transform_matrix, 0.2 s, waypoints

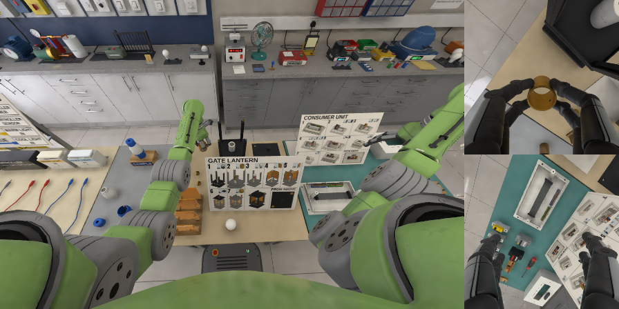R 401 -605 315, 0 0 -100, 86 51 0, 126, tips 18 -74 147, 18 74 147, -18 74 147, -18 -74 147. L 634 139 113, 0 0 -100, -77 -64 0, 22, tips 19 19 145, 18 -19 145, -18 -21 146, -18 20 145. Base. Head -2 56. Camera 105 -5 800, 55 -2 -83, -4 -100 0
right matrix: -0.513 0.858 0.001 0.401 0.858 0.513 0.003 -0.605 0.002 0.002 -1.000 0.315; gripper: 0.126; thumb: 0.018 -0.074 0.147; index: 0.018 0.074 0.147; middle: -0.018 0.074 0.147; ring: -0.018 -0.074 0.147
left matrix: 0.643 -0.766 0.005 0.634 -0.766 -0.643 -0.001 0.139 0.003 -0.003 -1.000 0.113; gripper: 0.022; thumb: 0.019 0.019 0.145; index: 0.018 -0.019 0.145; middle: -0.018 -0.021 0.146; ring: -0.018 0.020 0.145
base: 0.000 0.000 0.000
head: -0.042 0.980

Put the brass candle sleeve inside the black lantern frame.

right matrix: -0.513 0.858 0.001 0.402 0.858 0.513 0.003 -0.605 0.002 0.003 -1.000 0.315
left matrix: 0.430 -0.903 -0.007 0.633 -0.903 -0.430 -0.005 0.102 0.001 0.008 -1.000 0.204; gripper: 0.008; thumb: 0.019 0.006 0.141; index: 0.018 0.000 0.138; middle: -0.018 0.001 0.137; ring: -0.018 0.001 0.138
